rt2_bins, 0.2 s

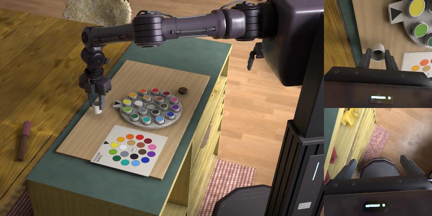R 376 -24 87, 27 1 -96, 1 -100 -1, 110. L 252 679 66, 0 0 -100, -62 -79 0, 33. Base. Camera -1139 719 1100, 78 -16 -61, -19 -98 2

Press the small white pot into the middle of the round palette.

0 128 128 128 128 128 128 0 128 101 138 128 128 128 200 128 128 128
